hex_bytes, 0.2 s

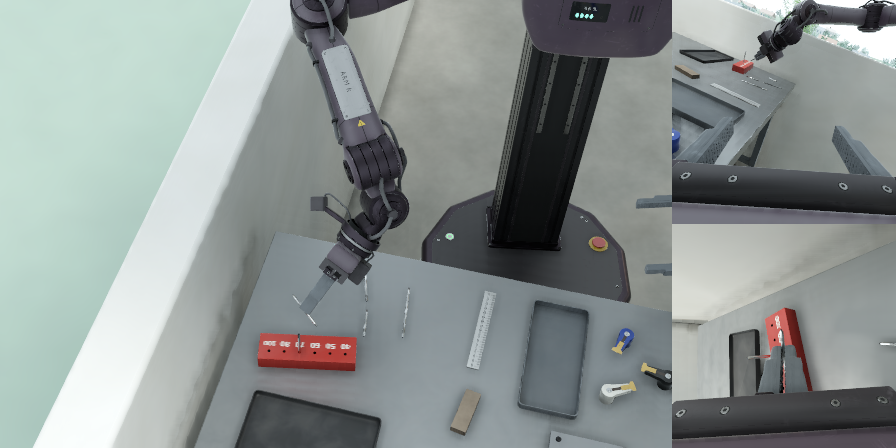R -35 1362 944, -58 66 -48, 15 67 73, 3. L 535 1326 1062, -99 11 2, 0 -25 97, 110. Camera 1437, 1 77 63, 100 -1 0

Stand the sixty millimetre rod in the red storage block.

75F72B8278FD938473FFF7FF8027FB800800800000
